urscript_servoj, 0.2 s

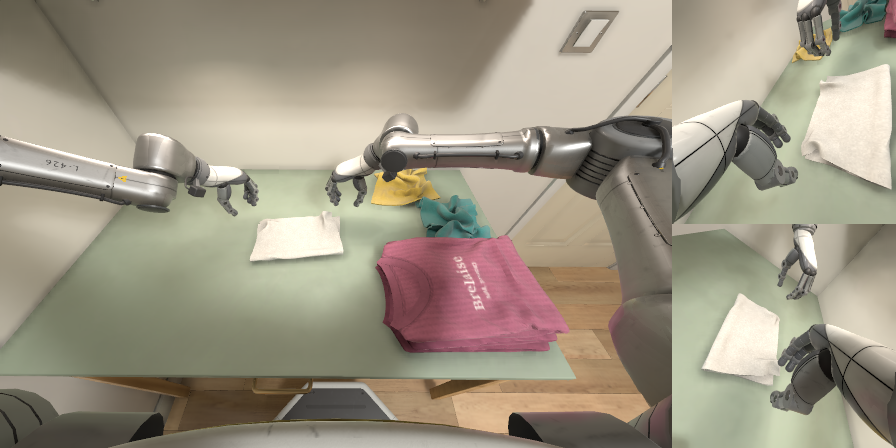R joints 79 50 -80 108 88 -43 -2, 623 -29 863, 0 -1 -100, 25 97 -1, 40, tips 14 22 134, 25 79 135, 6 78 135, -11 79 131. L joints 101 76 -128 121 46 -16 57, 604 262 863, 0 0 -100, -78 62 0, 40, tips 14 -22 134, 25 -79 136, 7 -79 136, -11 -79 131. Torso joints 632. Base. Head 0 49. Camera 134 1 1327, 66 0 -76, 0 -100 0
servoj([1.3738, 0.8661, -1.3981, 1.8844, 1.5337, -0.7551, -0.0406]) # right
rq_move(156) # right
set_thumb([0.014, 0.022, 0.134]) # right
set_index([0.025, 0.079, 0.135]) # right
set_middle([0.006, 0.078, 0.135]) # right
set_ring([-0.011, 0.079, 0.131]) # right
servoj([1.7651, 1.3310, -2.2423, 2.1178, 0.8046, -0.2860, 1.0016]) # left
rq_move(156) # left
set_thumb([0.014, -0.022, 0.134]) # left
set_index([0.025, -0.079, 0.136]) # left
set_middle([0.007, -0.079, 0.136]) # left
set_ring([-0.011, -0.079, 0.131]) # left
set_torso([0.632])
set_base([0.000, 0.000, 0.0000])
set_head([-0.0002, 0.8515])

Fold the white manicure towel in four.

servoj([1.3765, 0.8557, -1.3986, 1.8860, 1.5303, -0.7578, -0.0356]) # right
rq_move(133) # right
set_thumb([0.013, 0.016, 0.134]) # right
set_index([0.025, 0.085, 0.135]) # right
set_middle([0.006, 0.085, 0.135]) # right
set_ring([-0.011, 0.086, 0.131]) # right
servoj([1.7725, 1.3290, -2.2495, 2.1140, 0.8136, -0.2808, 0.9956]) # left
set_index([0.024, -0.079, 0.135]) # left
set_head([-0.0026, 0.8513])
